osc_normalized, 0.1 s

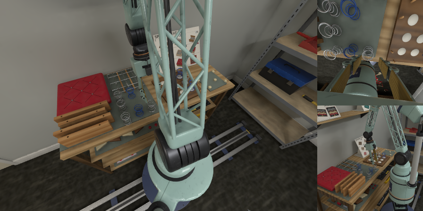R 303 -229 134, -22 9 -97, -53 -85 4, 72. Base. Head -58 54. Camera 19 149 687, 31 -50 -81, -85 -53 0

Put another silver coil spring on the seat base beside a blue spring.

[0.008, 0.015, -0.006, 0.000, 0.000, 0.000, 0.18, 0.000, 0.000, 0.000, 0.000, 0.000]
